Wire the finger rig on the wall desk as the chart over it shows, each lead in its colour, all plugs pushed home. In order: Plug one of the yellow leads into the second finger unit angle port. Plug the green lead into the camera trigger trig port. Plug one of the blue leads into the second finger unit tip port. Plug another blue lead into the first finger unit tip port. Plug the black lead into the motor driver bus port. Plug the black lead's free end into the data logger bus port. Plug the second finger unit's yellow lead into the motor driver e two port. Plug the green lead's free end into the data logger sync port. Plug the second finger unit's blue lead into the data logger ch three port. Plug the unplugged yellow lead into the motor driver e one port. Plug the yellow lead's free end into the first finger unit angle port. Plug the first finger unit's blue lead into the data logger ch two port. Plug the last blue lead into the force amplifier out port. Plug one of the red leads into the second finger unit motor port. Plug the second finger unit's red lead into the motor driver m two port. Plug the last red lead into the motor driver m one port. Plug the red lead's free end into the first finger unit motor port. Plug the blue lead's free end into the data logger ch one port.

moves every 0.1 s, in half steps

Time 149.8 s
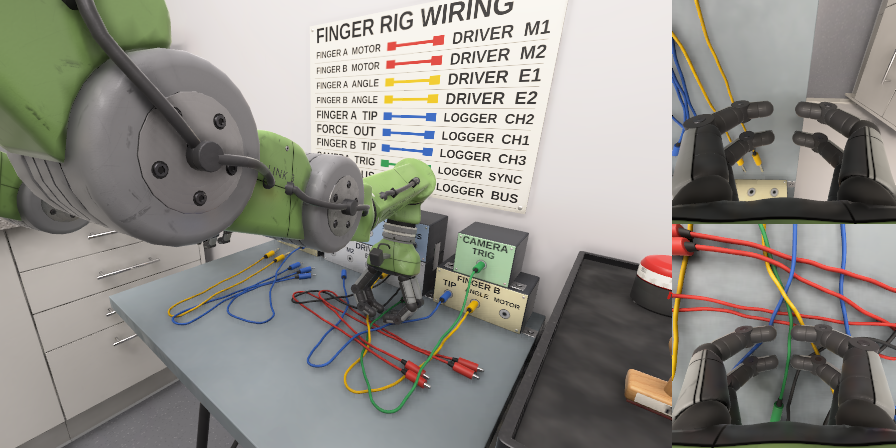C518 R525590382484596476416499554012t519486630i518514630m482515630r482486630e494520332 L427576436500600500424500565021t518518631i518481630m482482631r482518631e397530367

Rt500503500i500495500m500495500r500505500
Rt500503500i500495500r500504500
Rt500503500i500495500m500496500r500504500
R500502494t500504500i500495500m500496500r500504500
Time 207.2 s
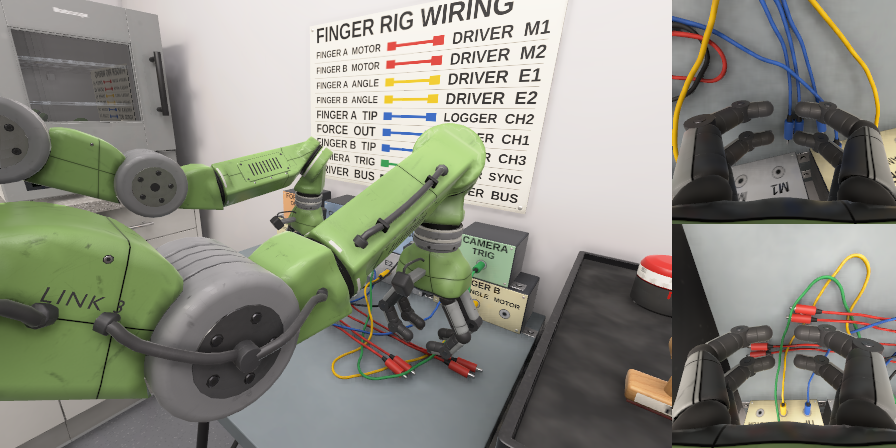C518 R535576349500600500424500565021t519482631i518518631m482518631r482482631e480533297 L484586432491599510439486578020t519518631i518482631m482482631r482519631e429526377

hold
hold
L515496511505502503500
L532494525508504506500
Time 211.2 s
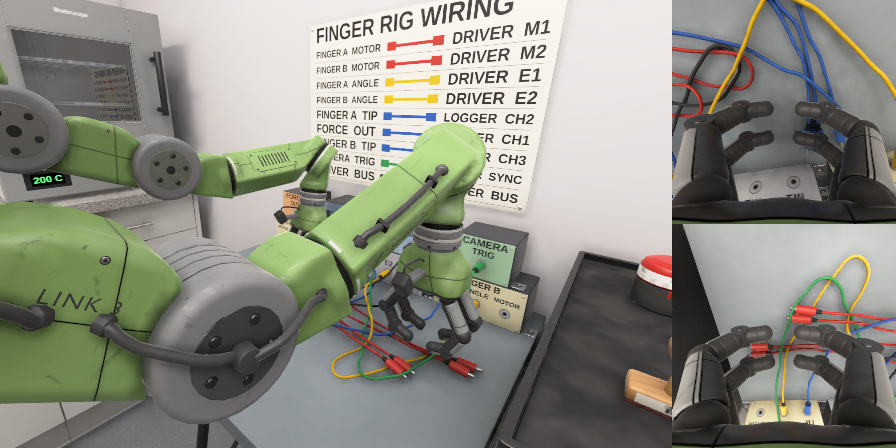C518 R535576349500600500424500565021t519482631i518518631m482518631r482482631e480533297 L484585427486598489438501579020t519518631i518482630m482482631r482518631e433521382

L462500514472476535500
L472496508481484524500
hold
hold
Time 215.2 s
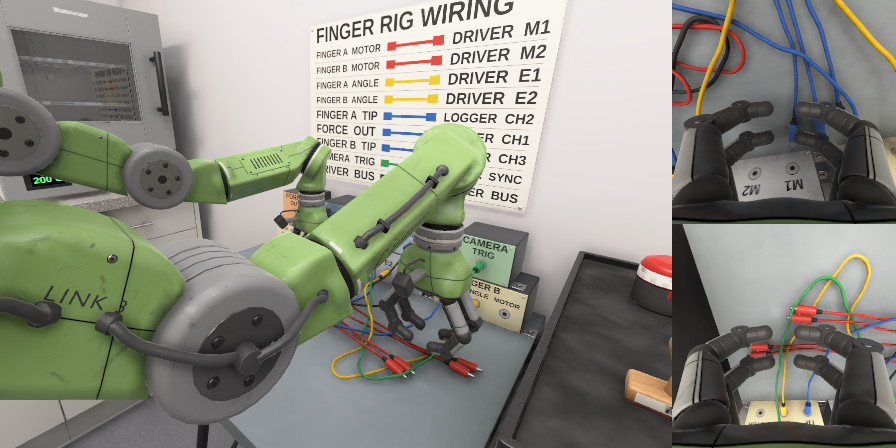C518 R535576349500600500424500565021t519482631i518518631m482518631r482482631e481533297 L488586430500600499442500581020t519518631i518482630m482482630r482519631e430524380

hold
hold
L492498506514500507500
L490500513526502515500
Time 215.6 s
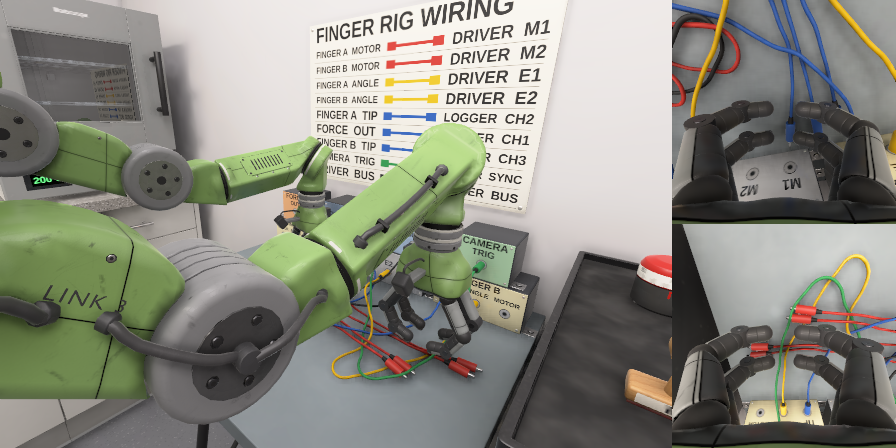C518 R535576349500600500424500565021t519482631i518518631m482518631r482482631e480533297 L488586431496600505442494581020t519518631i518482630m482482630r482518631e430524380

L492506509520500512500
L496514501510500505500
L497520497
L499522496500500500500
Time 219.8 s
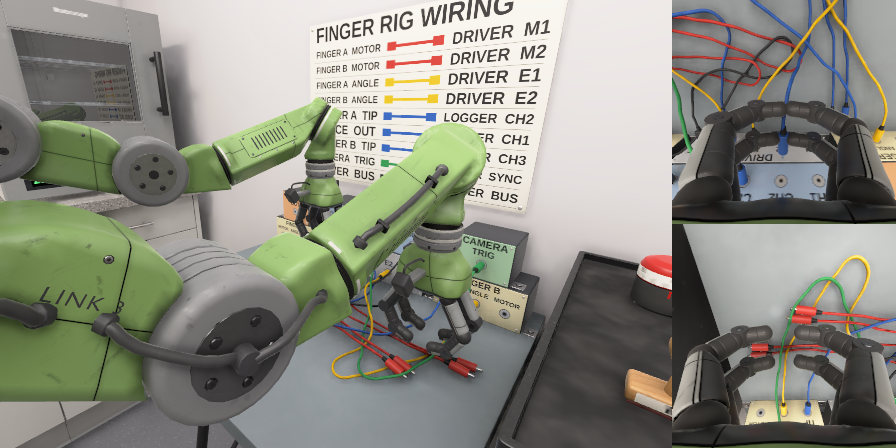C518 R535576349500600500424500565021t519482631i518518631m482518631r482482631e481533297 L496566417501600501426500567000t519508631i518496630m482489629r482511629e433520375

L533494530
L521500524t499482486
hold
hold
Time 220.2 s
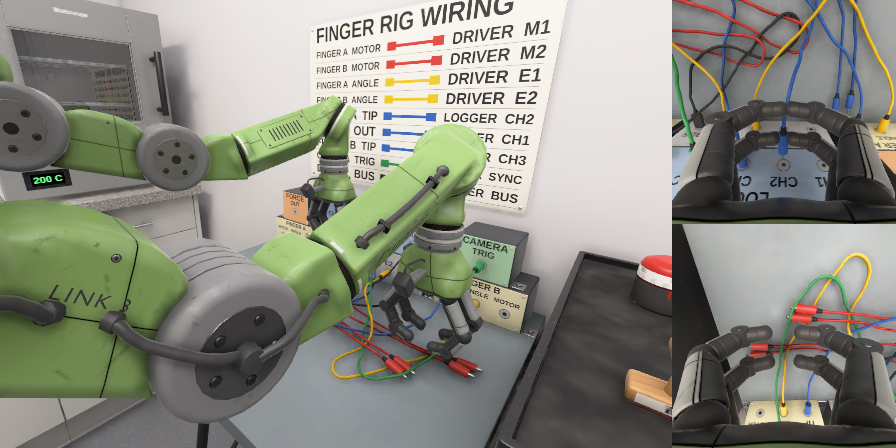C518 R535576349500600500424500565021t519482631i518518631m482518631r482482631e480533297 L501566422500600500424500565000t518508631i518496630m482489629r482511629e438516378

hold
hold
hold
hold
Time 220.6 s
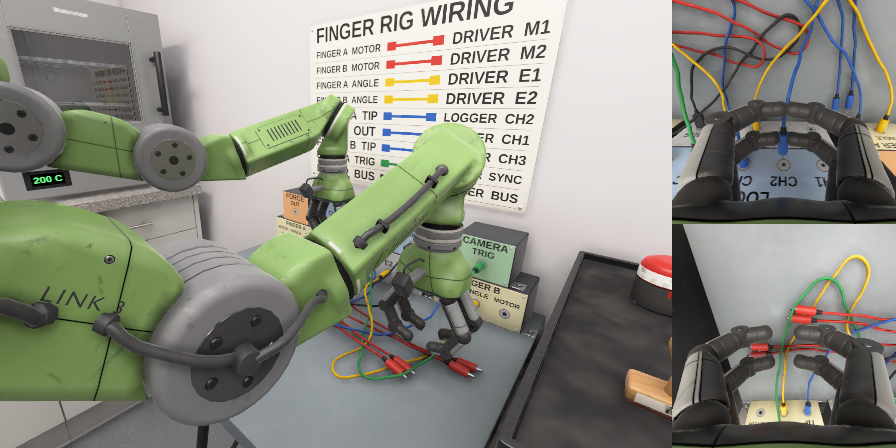C518 R535576349500600500424500565021t519482631i518518631m482518631r482482631e480533297 L501566422500600500424500565000t518508631i518496630m482489629r482511629e437516378

L500498503
L501498507
L502496509
L502496509
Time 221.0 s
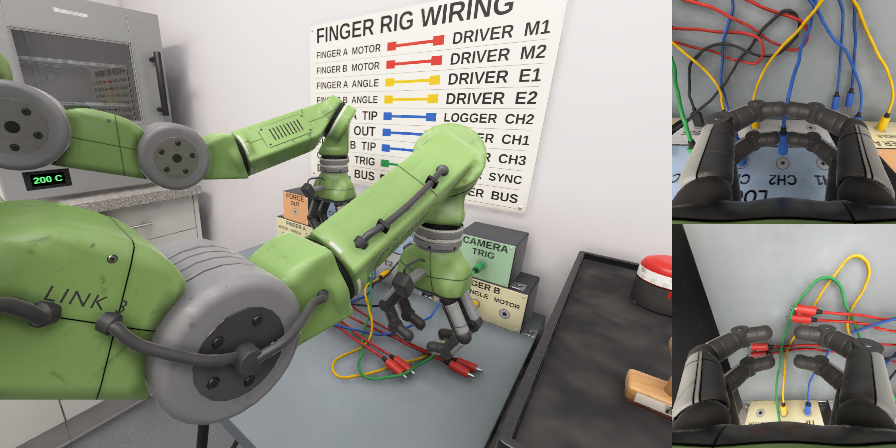C518 R535576349500600500424500565021t519482631i518518631m482518631r482482631e480533297 L501566423500600500424500565000t518508631i518496630m482489629r482511629e438515379

L505498509
L505502509
L505500509m500525483
L504498507i500526478
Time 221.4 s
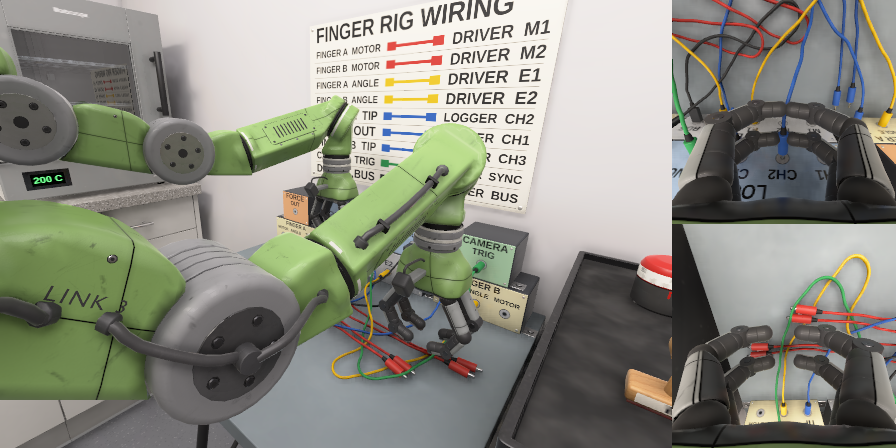C518 R535576349500600500424500565021t519482631i518518631m482518631r482482631e480533297 L503566425500600500424500565000t518508631i518495630m482489629r482511629e440514381

L505496509
L506494510
L508494512
L508496512m500525482r500475482
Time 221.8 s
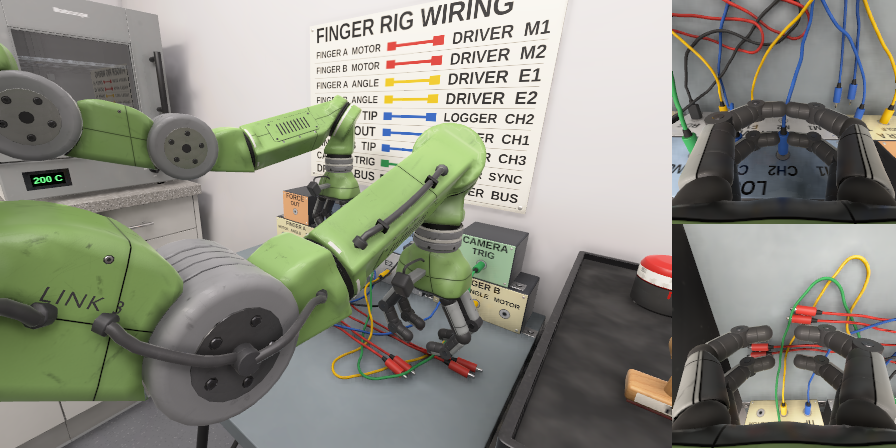C518 R535576349500600500424500565021t519482631i518518631m482518631r482482631e481533297 L504566426500600500424500565000t518508631i518495630m482489629r482511629e441512382

L509494513
L511494517
L513492518
hold
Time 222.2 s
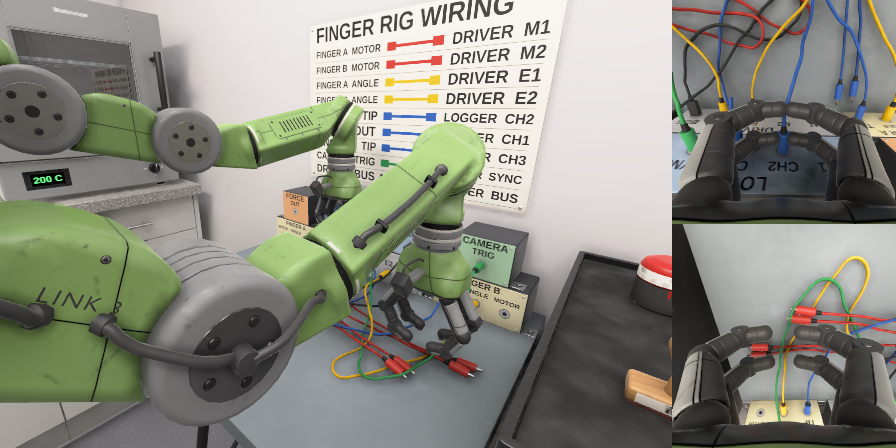C518 R535576349500600500424500565021t519482631i518518631m482518631r482482631e481533298 L505566427500600499424500565000t518508631i518495630m482489629r482511629e443510383

L498500501500500500500
L498498501
hold
hold
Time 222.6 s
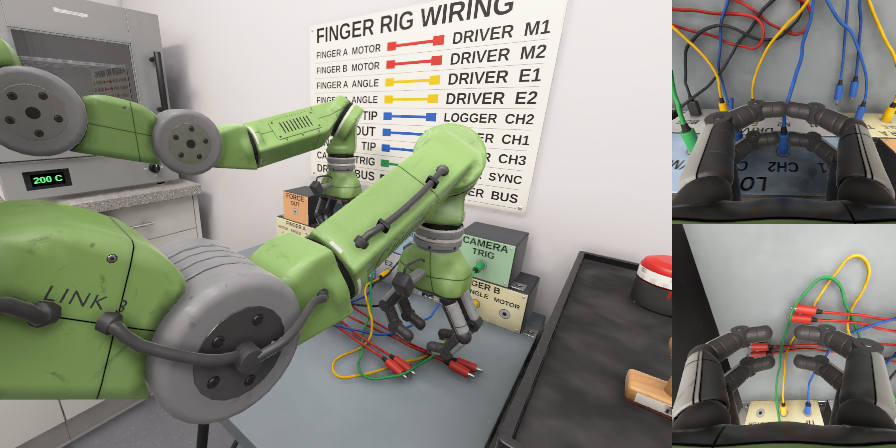C518 R535576349500600500424500565021t519482631i518518631m482518631r482482631e481533298 L505566427500600499424500565000t518508631i518495630m482489629r482511629e442511383

hold
hold
L497496500503500500500
L496496498
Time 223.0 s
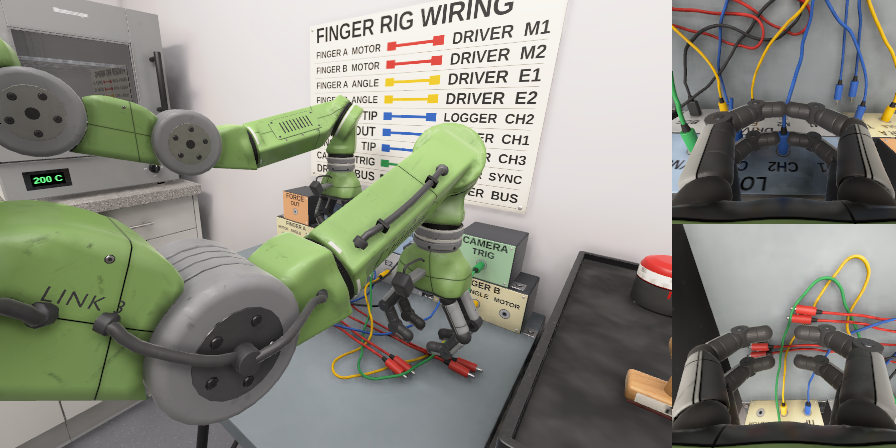C518 R535576349500600500424500565021t519482631i518518631m482518631r482482631e481533297 L505566427500600500424500565000t518508631i518495630m482489629r482511629e442511383

L495496497500500500500t500488490i500518485m500518488r500482488
Lt500500497i500501496m500505497r500495497
Lt500509500i500488500m500494501r500506501
Lt501510500i500486500m500493501r500508501
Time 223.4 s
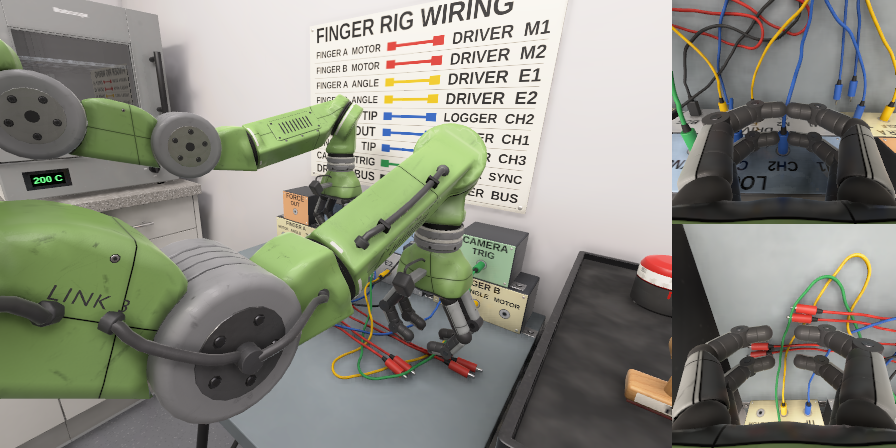C518 R535576349500600500424500565021t519482631i518518631m482518631r482482631e480533297 L505566427500600500424500565001t518510629i518493629m482488630r482512630e441512382

Lt501511501i500485501m500493501r500508501
Lt500504501i500493501r500504501
Li500498500m500499500r500501500
Lt500499500i500501500
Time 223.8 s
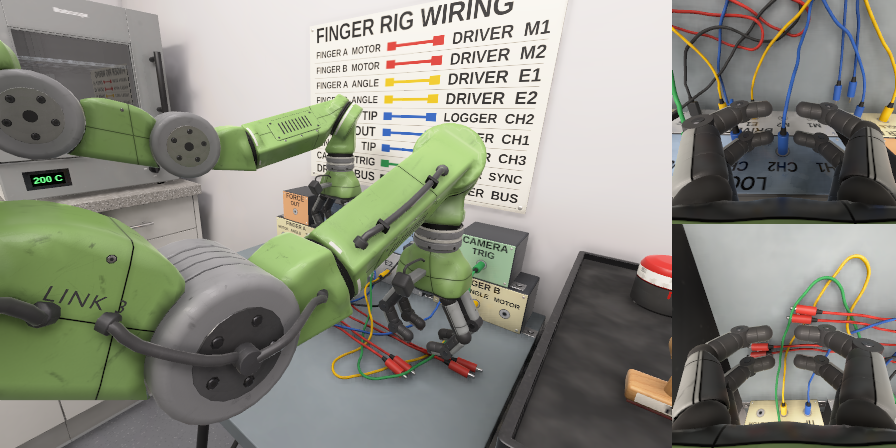C518 R535576349500600500424500565021t519482631i518518631m482518631r482482631e480533297 L504566427500600500424500565022t518519631i518481630m482481631r482519631e441512382

hold
hold
hold
L493478495
L486460493
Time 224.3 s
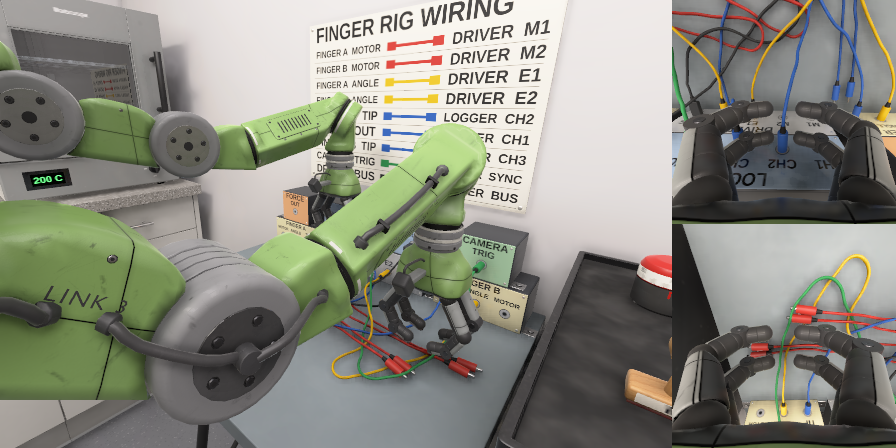C518 R535576349500600500424500565021t519482631i518518631m482518631r482482631e480533297 L504563426500600500424500565021t519518631i518481630m482482631r482519631e441511382

L464458504504496505500
L437474522508492509500
L412494538509490513500
L403516546510490515500
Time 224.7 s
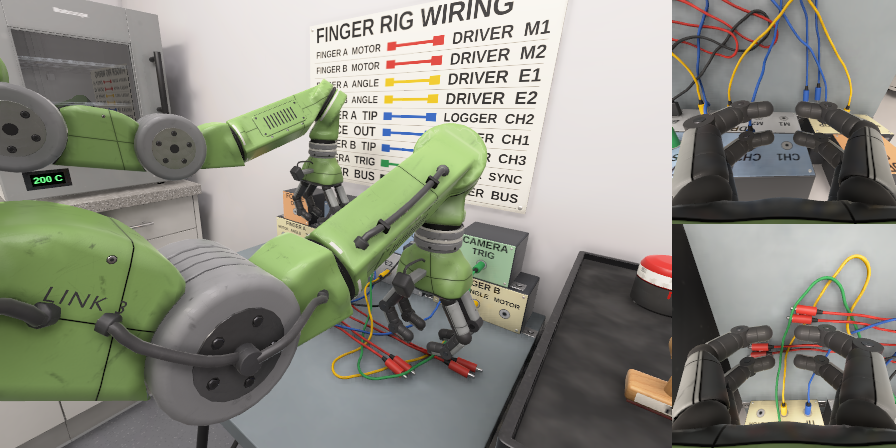C518 R535576349500600500424500565021t519482631i518518631m482518631r482482631e480533297 L491559432494600505421492560021t519518631i518481630m482482631r482519631e436512381

L423556536508490512500
L456592519504494507500
L480598507502498506500
L491584502
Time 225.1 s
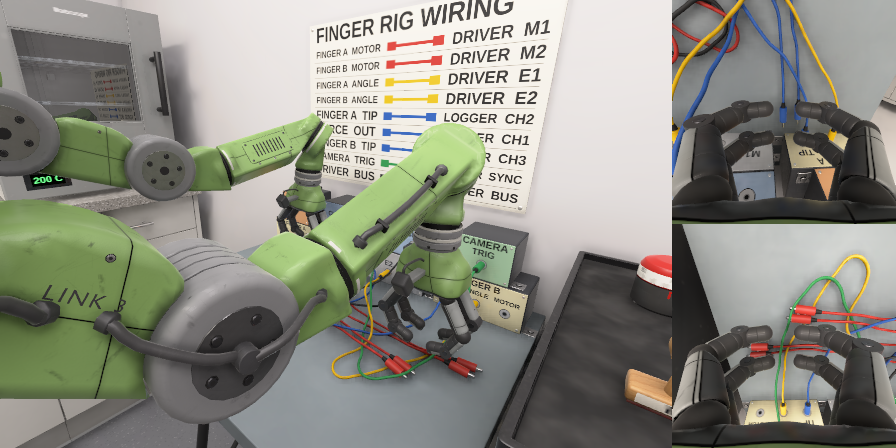C518 R535576349500600500424500565021t519482631i518518631m482518631r482482631e481533297 L482576436488599508419486557021t519518631i518481630m482482631r482519631e431521381

L499566498
L499556498
L499532498
L496512498
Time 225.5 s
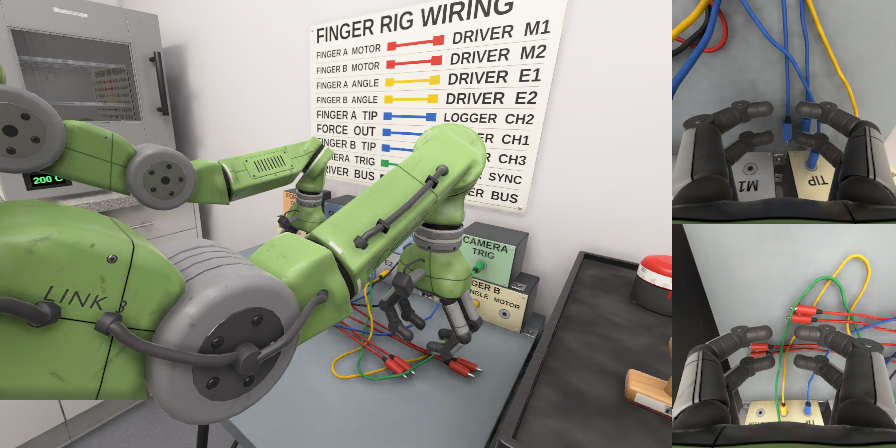C518 R535576349500600500424500565021t519482631i518518631m482518631r482482631e480533297 L482586436488599508419486557021t519518631i518481630m482482631r482519631e431524381

hold
hold
L502512499500502500500
L503526497499504498500
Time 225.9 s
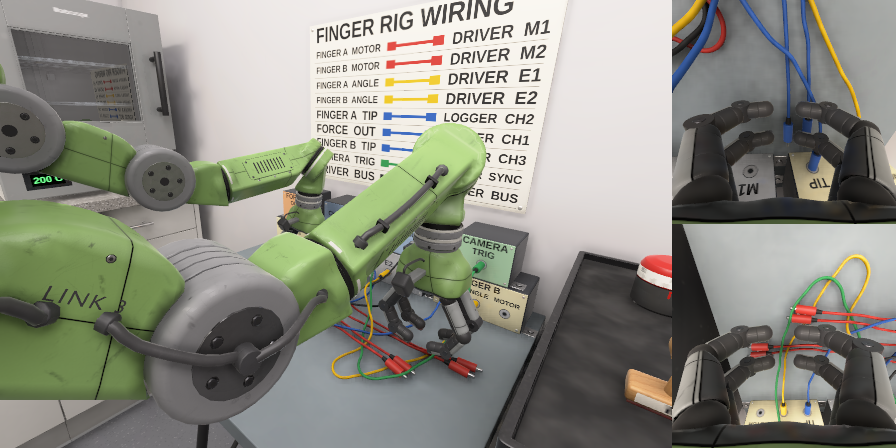C518 R535576349500600500424500565021t519482631i518518631m482518631r482482631e480533297 L482588436488599508420486558021t519518631i518481630m482482631r482519631e430525381

L508528491499504496500
L512518487496502493500
L517510483490500485500
L518504484486500480500
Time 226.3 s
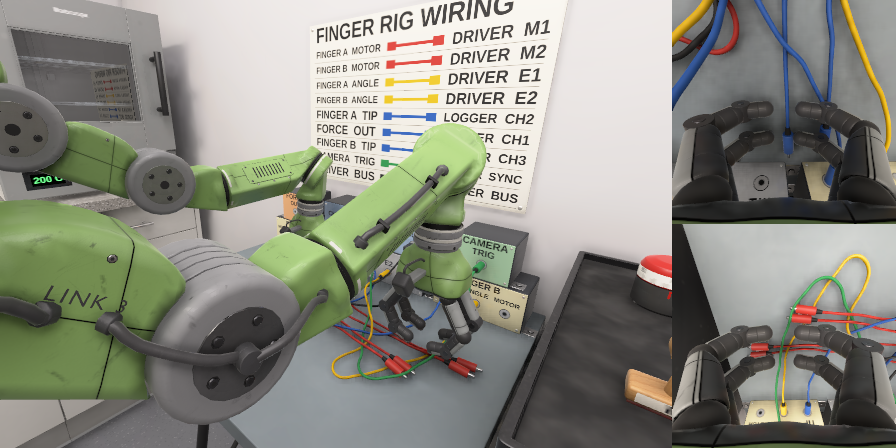C518 R535576349500600500424500565021t519482631i518518631m482518631r482482631e480533297 L486591433496600503420494559021t519518631i518481630m482482631r482519630e430526380

L509502489490500485500
hold
L499498498
hold
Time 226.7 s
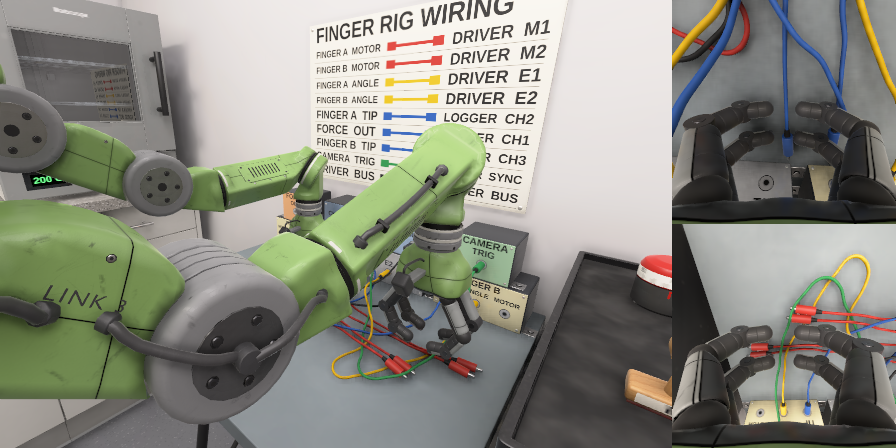C518 R535576349500600500424500565021t519482631i518518631m482518631r482482631e480533297 L487592432500600500420500559021t519518631i518481630m482482631r482519630e429527381

hold
L500500500500498500500
L500502503499496498500t500498500i500502500m500503500r500497500
Lt500495500i500505500m500505500r500495500
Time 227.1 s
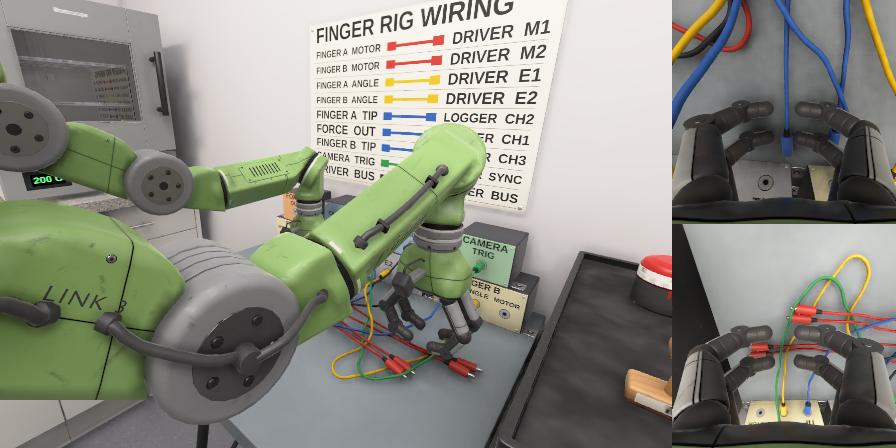C518 R535576349500600500424500565021t519482631i518518631m482518631r482482631e480533297 L487592432500600500419500558020t519518630i518482630m482482630r482518630e429526381

hold
Lt500496500i500505500m500505500r500495500
Lt500497500i500505500m500505500r500495500
Lt500497500i500505500m500505500r500498500
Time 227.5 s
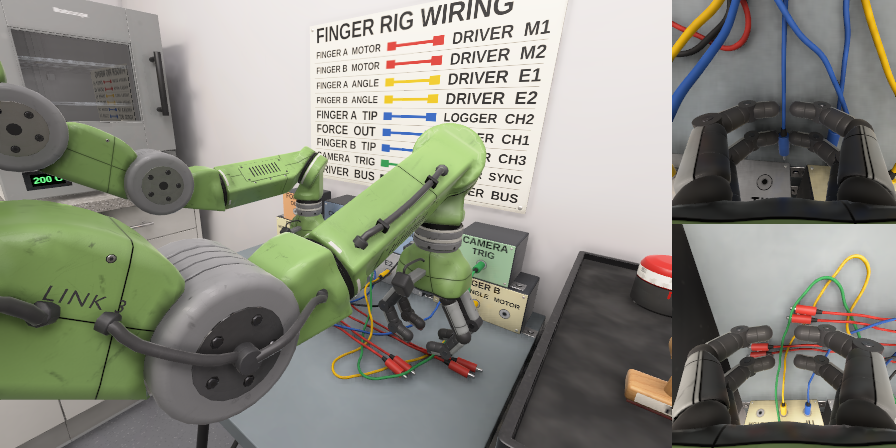C518 R535576349500600500424500565021t519482631i518518631m482518631r482482631e481533297 L487592433501600500419501558008t519512630i518488630m482487631r482513631e429526381

Lt500497500i500505500m500499500r500501500
Lt500497500i500505500
L497502500t500496500i500505500
Lt500496500i500505500
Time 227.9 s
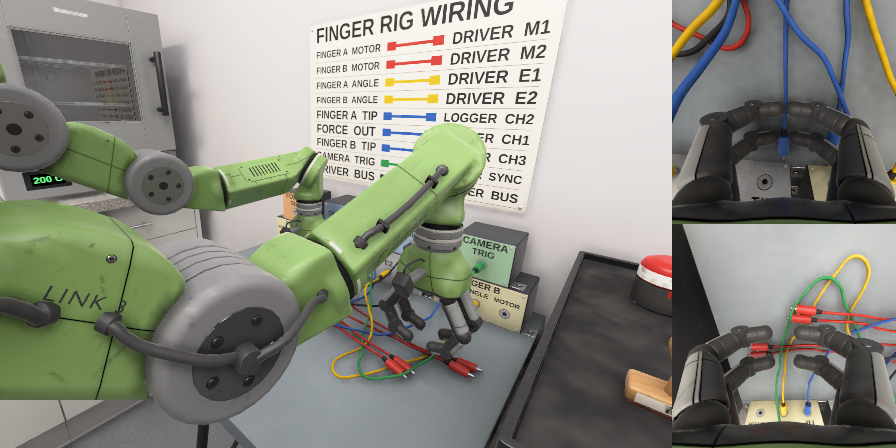C518 R535576349500600500424500565021t519482631i518518631m482518631r482482631e481533297 L487592433501600500419501558000t519509631i518493631m482486631r482514630e429526381

Lt500496500i500505500
Lt500496500i500505500
Lt500497497i500506496m500506497r500494497
Lt500490492i500516488m500516490r500484491
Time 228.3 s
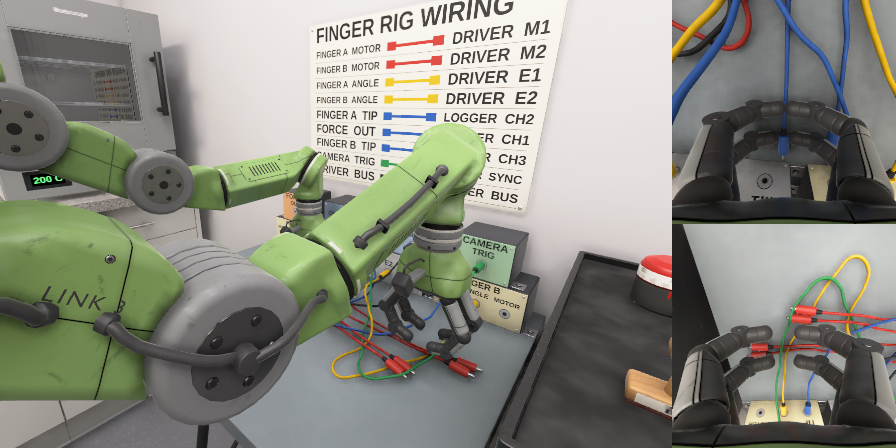C518 R535576349500600500424500565021t519482631i518518631m482518631r482482631e481533297 L487591433501600500419501558000t519508632i518493632m482487630r482514630e429526382

Lt500484487i500525479m500525483r500476483
Lt500482486i500527478m500525482r500475482
Lr500476483
Li500526479m500524483
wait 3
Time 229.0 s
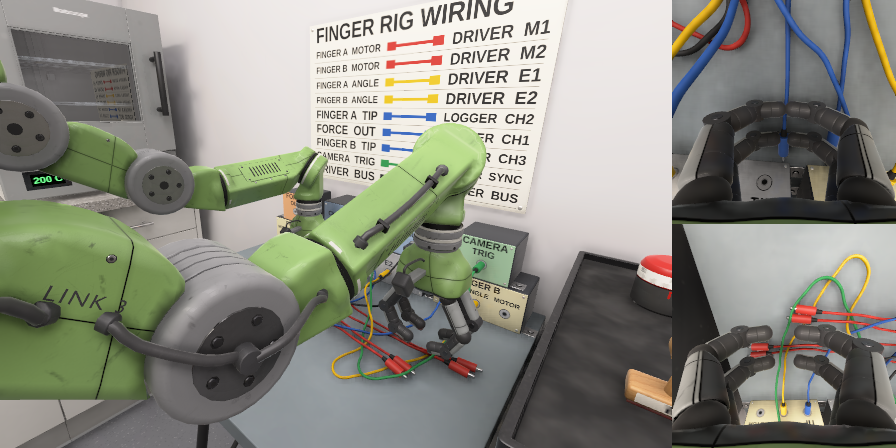C518 R535576349500600500424500565021t519482631i518518631m482518631r482482631e481533297 L487592433501600500419501558000t519508630i518494630m482489629r482511629e429526382

L497478497
L496456498
L497436500500500500500
L493428501
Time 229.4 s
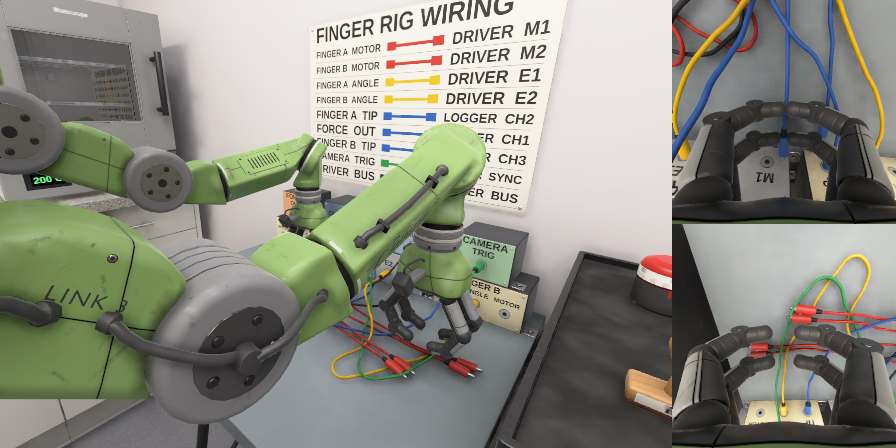C518 R535576349500600500424500565021t519482631i518518631m482518631r482482631e481533297 L487583433501600500419501558000t519508630i518494630m482489629r482511629e429525381

L488406505
L477394509500502500500
L453406519500504500500
L424436528500506503500
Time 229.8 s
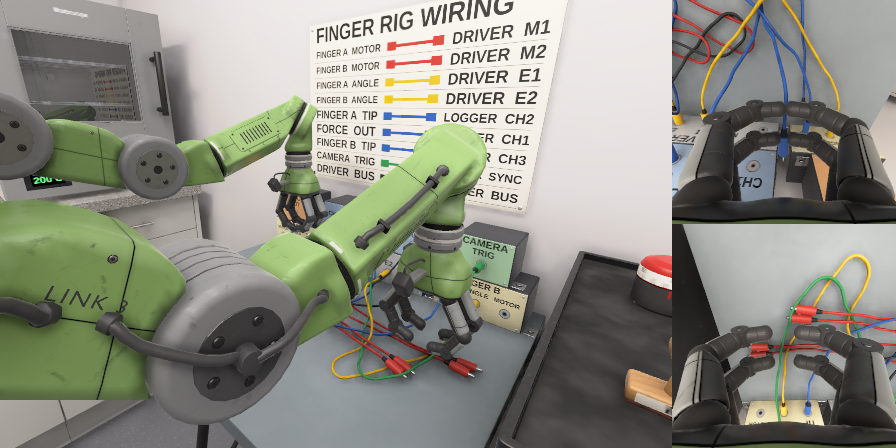C518 R535576349500600500424500565021t519482631i518518631m482518631r482482631e481533297 L482566435501600500419501559000t519508630i518494630m482489629r482511629e427520382

L398476537498508504500
Re501502502 L389502545500510503500e446500507
L412516551498508501500
L452514554498506501500
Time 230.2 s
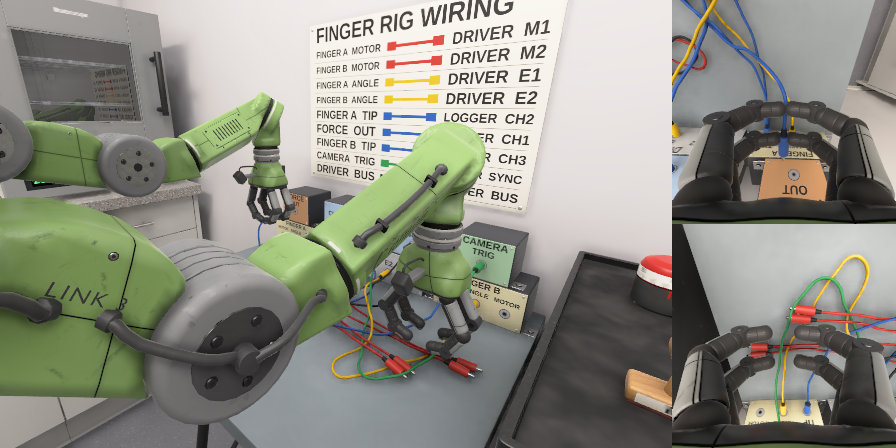C518 R535576349500600500424500565021t519482631i518518631m482518631r482482631e481533297 L461565445501600500423501564000t519508630i518494630m482489629r482511629e417520384

L493510551
L519504541
L521500524
L508498506503500500500
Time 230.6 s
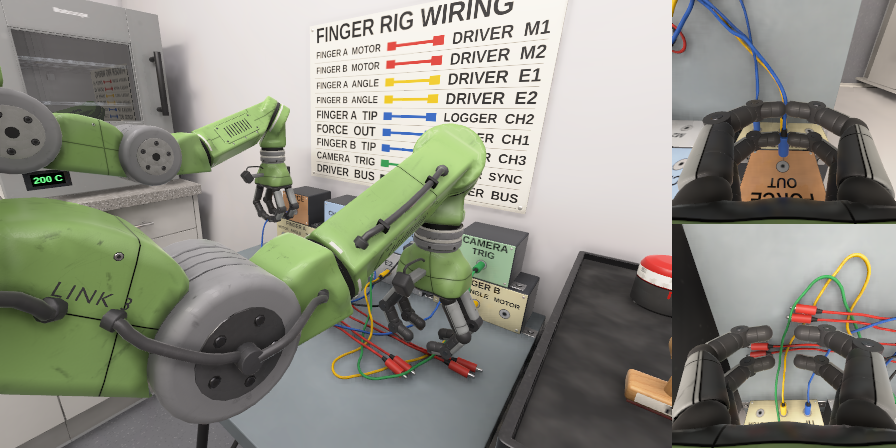C518 R535576349500600500424500565021t519482631i518518631m482518631r482482631e481533297 L464566452500600499424500565000t519508630i518494630m482489629r482511629e420517391

hold
hold
hold
hold
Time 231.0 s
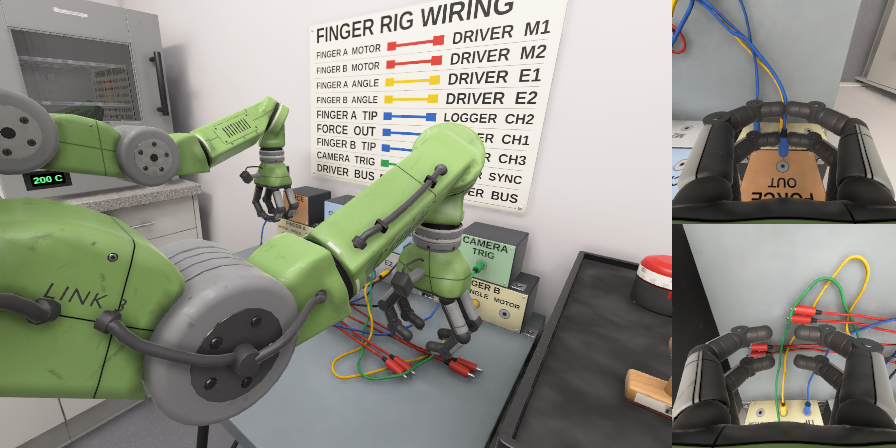C518 R535576349500600500424500565021t519482631i518518631m482518631r482482631e480533297 L464566452500600500424500565000t519508630i518494630m482489629r482511629e420517390

L501500502
hold
hold
hold
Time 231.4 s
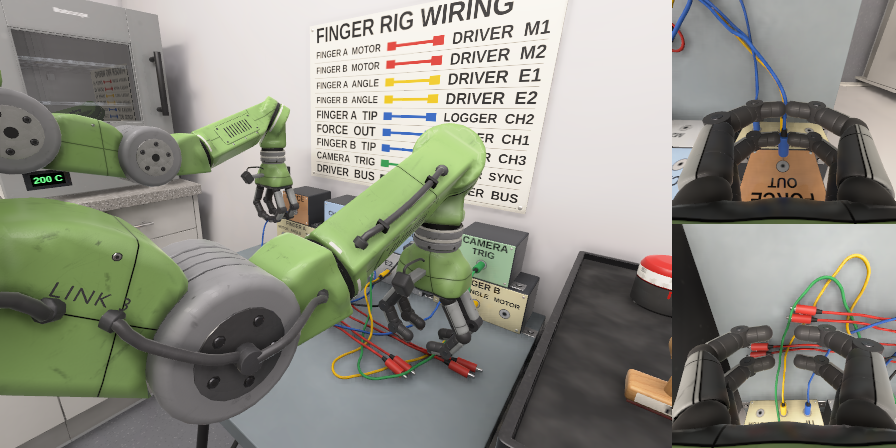C518 R535576349500600500424500565021t519482631i518518631m482518631r482482631e481533297 L464566452500600500424500565000t519508630i518494630m482489629r482511629e420517390

L499498498
L501498502
L507498505
L508498506
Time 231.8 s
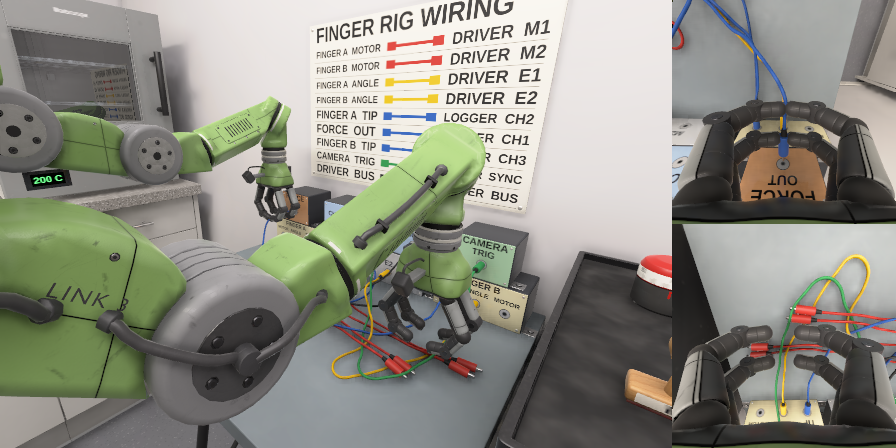C518 R535576349500600500424500565021t519482631i518518631m482518631r482482631e481533297 L465566453500600500424500565000t519508630i518494630m482489629r482511629e421517391

L508500506
L505502506
L505500506502500499500
L505498506
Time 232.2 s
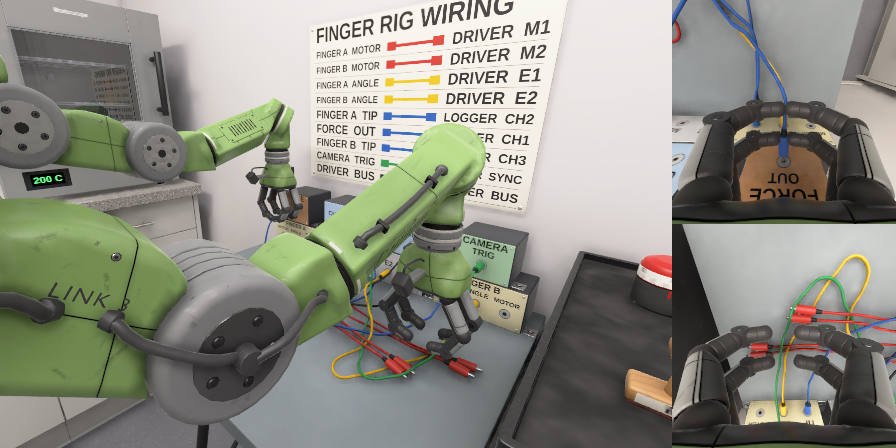C518 R535576349500600500424500565021t519482631i518518631m482518631r482482631e481533297 L466566455500600500424500565000t519508630i518494630m482490629r482511629e422516393

L506494508
L508494509
L509494511
L509494511
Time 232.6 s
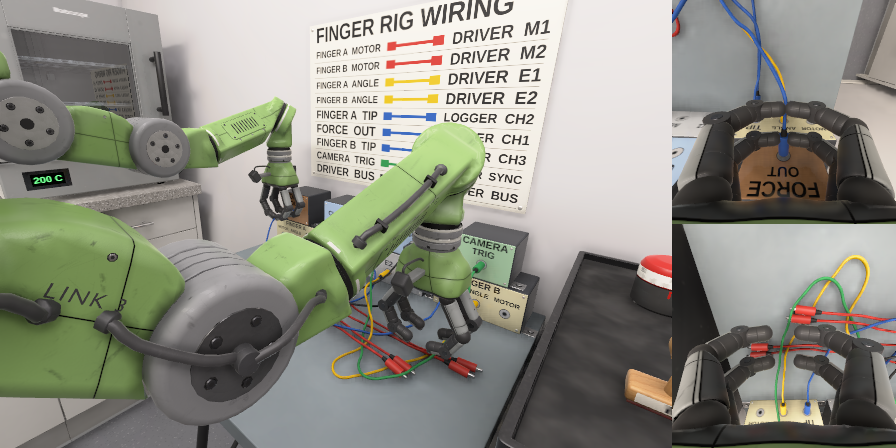C518 R535576349500600500424500565021t519482631i518518631m482518631r482482631e481533297 L468566456500600500424500565000t519508630i518494630m482490629r482511629e423514394

L509494511
L510492512
L511492517
hold
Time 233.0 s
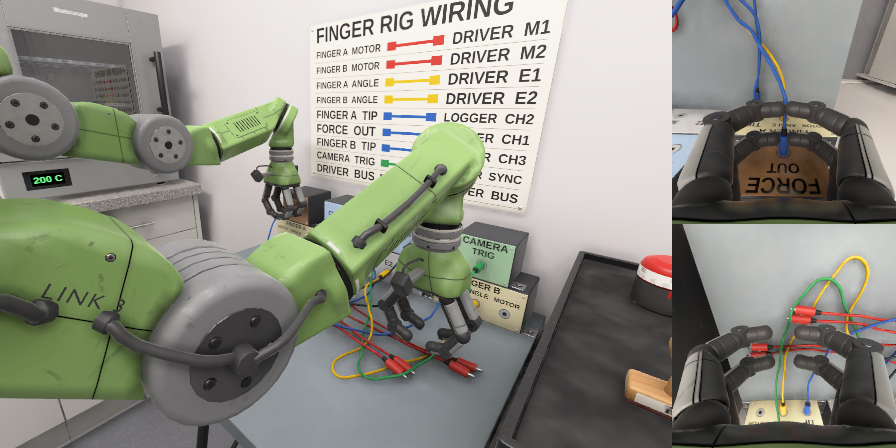C518 R535576349500600500424500565021t519482631i518518631m482518631r482482631e481533298 L468566458500600499424500565000t519508630i518494630m482490629r482511629e424513396

L508490509
hold
hold
hold
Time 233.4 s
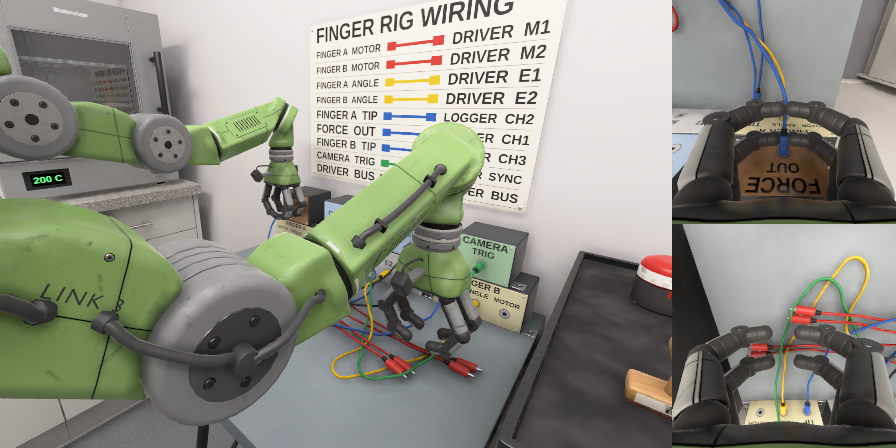C518 R535576349500600500424500565021t519482631i518518631m482518631r482482631e481533298 L468566458500600500424500565000t519508630i518494630m482490629r482511629e424513396

L503492503
L497492497
L497492497t499488491i500518486m500517489r500482489
Lt499500497i500502496m500504497r500495497
